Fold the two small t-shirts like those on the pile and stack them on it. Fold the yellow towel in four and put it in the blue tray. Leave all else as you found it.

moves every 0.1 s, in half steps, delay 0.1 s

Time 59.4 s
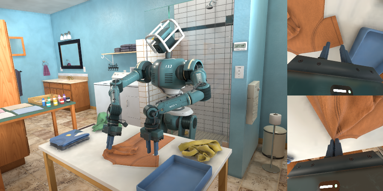C512 R443623500479594473578500437003e450547586 L504619473500600500578500437032e574547497

R480502510
R480504510
R484508509
R484510509
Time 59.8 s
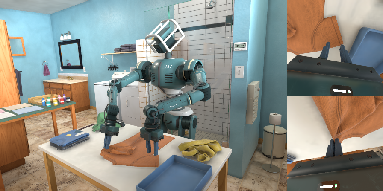C512 R439623502479594473578500437003e447548588 L504619473500600500578500437032e574547497

R484512509
R484514509
R488516507
R490514506
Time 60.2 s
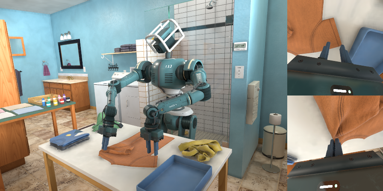C512 R436626504479594473578500438003e446549589 L504619473500600500578500437032e574547497

R491510506
R493506505
hold
hold
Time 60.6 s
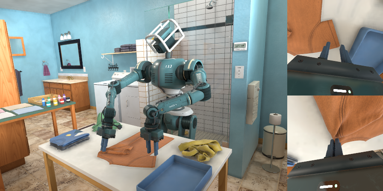C512 R434628505479594473578500437003e446550590 L504619473500600500578500437032e574547497

hold
R496500501500502500510e497492499
R493500505500500500517
R491498506500500500500
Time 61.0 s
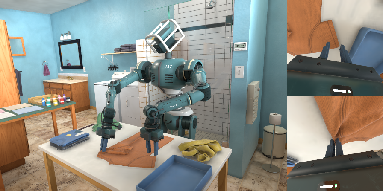C512 R434628505478594473578500437009e446550590 L504619473500600500578500437032e574547497

R492500507500500500516
R493500505
R495498504
R498490505
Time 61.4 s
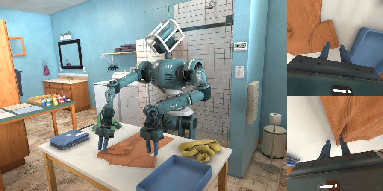C512 R432628507478594473578500437030e444549591 L504619473500600500578500437032e574547497

R500480504
R500468506
R505458507
R506456509
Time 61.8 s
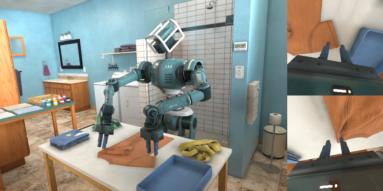C512 R432623508478594473578500437030e442547593 L504619473500600500578500437032e574547497

R506460509
R505476507
R503492503
hold
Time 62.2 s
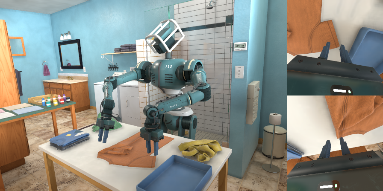C512 R433616509479594473578500437030e438542596 L504619473500600500578500437032e574547497

hold
R501506493500500500493
R503512486500500500485
R506518483
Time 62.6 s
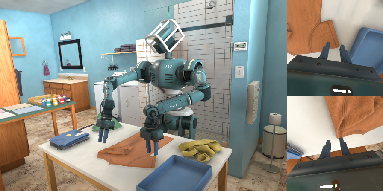C512 R433617509478594473578500437024e439543595 L504619473500600500578500437032e574547497

R505520481500500500489
R505522481
R505522481500500500493
R505520485
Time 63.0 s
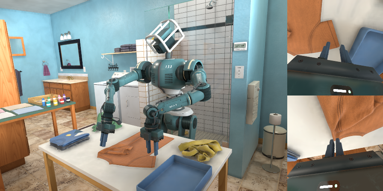C512 R434621505479594474578500437002e443546591 L504619473500600500578500437032e574547497

R503518490
R499516496
R495514498
R493512503
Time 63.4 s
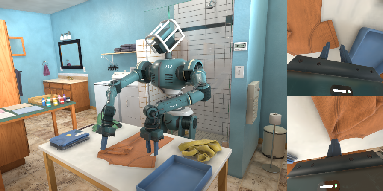C512 R435625503479594474578500437000e447549589 L504619473500600500578500437032e574547497

R491512506
R490512506
R490512506
R488510509e495498504
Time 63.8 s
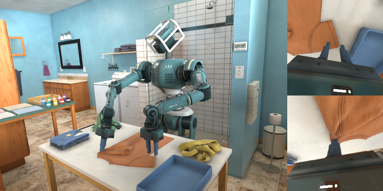C512 R433628504479594474578500437000e447550589 L504619473500600500578500437032e574547497

R487508510
R487506510
R490508508
R493508505
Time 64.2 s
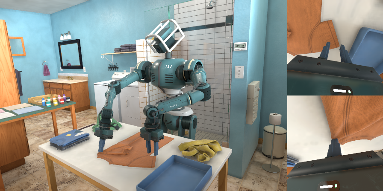C512 R430629506478594474578500437000e446550590 L504619473500600500578500437032e574547497

R496508501
hold
R500500500
R501490502
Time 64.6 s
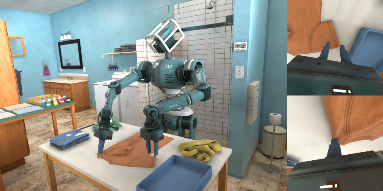C512 R429631506479594473578500437000e446551590 L504619473500600500578500437032e574547497

R503476503
R504460505
R505450507
R505450507
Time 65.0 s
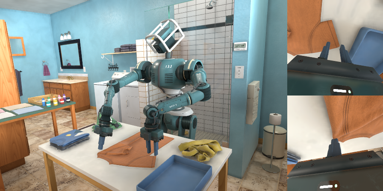C512 R430625507478594473578500437000e443548592 L504619473500600500578500437032e574547497

R506458504
R503476503
hold
hold
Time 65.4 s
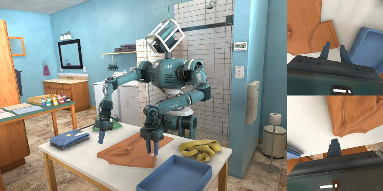C512 R431617508478594473578500437000e440544594 L504619473500600500578500437032e574547497

hold
R523502499502500499510e504494494
R547504498503500497509e508494493
R564504498503500497500e511498489
R573504499503500497503e513498488
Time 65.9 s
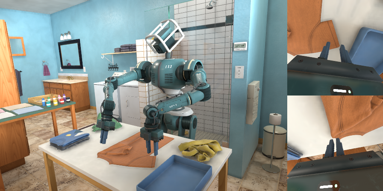C512 R436618508479594474578500437009e440543593 L504619473500600500578500437032e574547497

R578506501504500499500e517500483
R577506499504500499507e520500479
R575508498505500496500
R566506499505500496505
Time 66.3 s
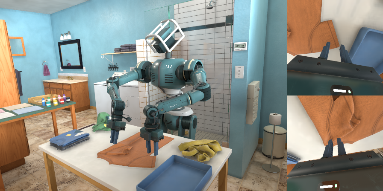C512 R452619508481595477578500437015e444543590 L504619473500600500578500437032e574547497

R551508499505500496500
R538510498
R523514497
R513520499
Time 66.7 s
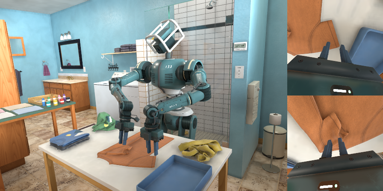C512 R463621507483596479578500437020e448544586 L504619473500600500578500437032e574547497

R506528500
R504530499
R504528499
R504524499
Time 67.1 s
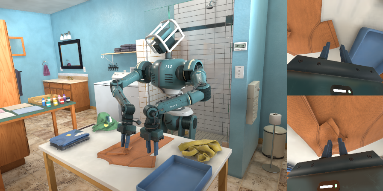C512 R465626507483596479578500437020e450548585 L504619473500600500578500437032e574547497

R504518499
R501510497
R502498499
R501484502
